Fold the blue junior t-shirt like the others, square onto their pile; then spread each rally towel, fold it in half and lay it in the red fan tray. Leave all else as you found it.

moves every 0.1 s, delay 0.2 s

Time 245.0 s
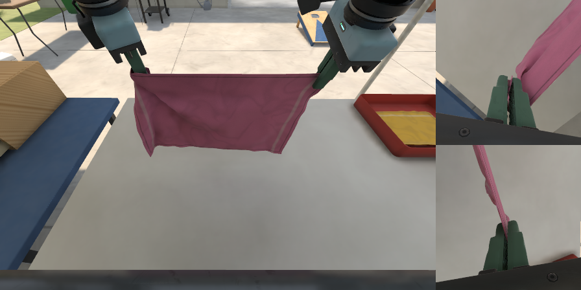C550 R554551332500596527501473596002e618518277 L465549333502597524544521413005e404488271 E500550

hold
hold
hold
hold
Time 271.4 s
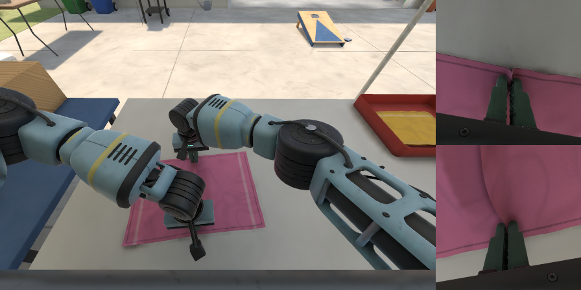C550 R482634342501600500400500492002e540562295 L486634284500600500400500492006e417548299 E500550

hold
hold
L499503500
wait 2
R501500500 L499500500
R501497500 L499498500
R500494500 L500495500500501500500
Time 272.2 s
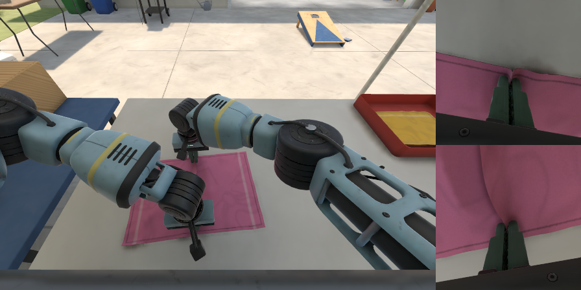C550 R482634342501600500400500492002e540562295 L486634284500600500400500492003e417548299 E500550

R499492499 L500492499
R500489499 L500489499
R500487500500501500500 L500487500
R500484500 L500484501
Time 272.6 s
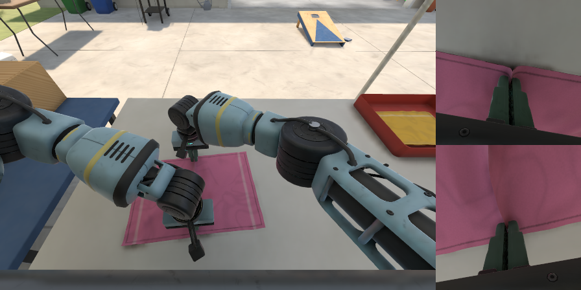C550 R482632341501600500400501492002e541561296 L485631283500600500400500493003e416547299 E500550

R500481500 L500482500500501500500
R500477500500501500500 L500478499500502500500
R500475500500502500500 L500475499500503500500
R503472500500503500500 L500472500500503500500e498478498
